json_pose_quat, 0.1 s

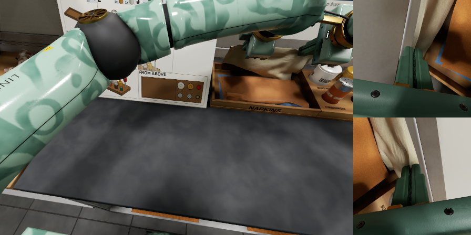R 667 -279 132, 68 1 -74, 74 -2 68, 2. L 665 -125 135, 68 -1 -73, -73 0 -68, 2. Base. Head 8 54. Camera 212 11 384, 58 9 -81, 15 -99 0
{"right": {"position": [0.667, -0.279, 0.132], "rotation": [0.251, 0.663, 0.655, 0.262], "gripper": 0.002}, "left": {"position": [0.665, -0.125, 0.135], "rotation": [0.257, -0.657, 0.659, -0.260], "gripper": 0.002}, "base": [0.000, 0.000, 0.000], "head": [0.148, 0.949]}

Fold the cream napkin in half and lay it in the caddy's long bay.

{"right": {"position": [0.655, -0.279, 0.128], "rotation": [0.235, 0.669, 0.660, 0.247], "gripper": 0.000}, "left": {"position": [0.653, -0.125, 0.132], "rotation": [0.244, -0.662, 0.663, -0.250], "gripper": 0.000}}
